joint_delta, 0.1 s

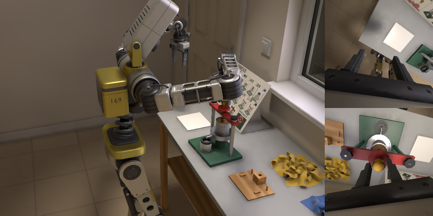R joints 105 28 -97 97 -77 88 -138, 440 -82 273, 0 0 -100, -44 90 0, 37. L joints 96 73 -74 113 -80 109 62, 370 335 322, 0 0 -100, 35 -94 0, 68. Torso joints 464. Base. Camera -305 -1435 1074, 27 83 -48, 95 -31 -1

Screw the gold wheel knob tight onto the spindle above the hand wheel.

R499500499500499499500500 B500500500
